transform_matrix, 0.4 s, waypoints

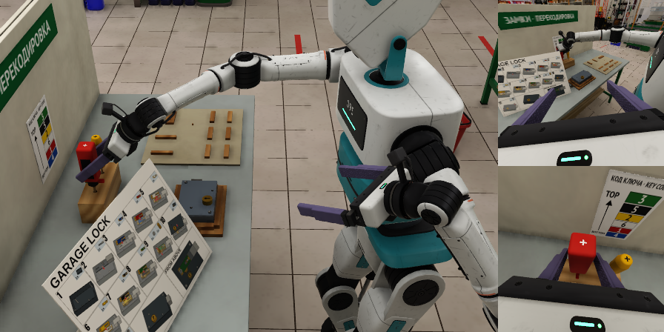R 806 -157 142, 73 -14 -67, -18 -98 0, 66. L 274 247 319, 53 -75 -41, -78 -62 13, 128. Base. Camera 573 1113 1043, -13 -80 -59, -99 16 0
right matrix: 0.660 -0.182 0.728 0.806 -0.121 -0.983 -0.136 -0.157 0.741 0.001 -0.672 0.142; gripper: 0.066
left matrix: 0.347 -0.776 0.527 0.274 -0.250 -0.618 -0.745 0.247 0.904 0.126 -0.408 0.319; gripper: 0.128
base: 0.000 0.000 0.000

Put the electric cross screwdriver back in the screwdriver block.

right matrix: 0.666 -0.167 0.727 0.673 -0.113 -0.986 -0.124 -0.164 0.737 0.000 -0.675 0.187
left matrix: 0.346 -0.776 0.528 0.274 -0.250 -0.618 -0.745 0.247 0.904 0.126 -0.408 0.319
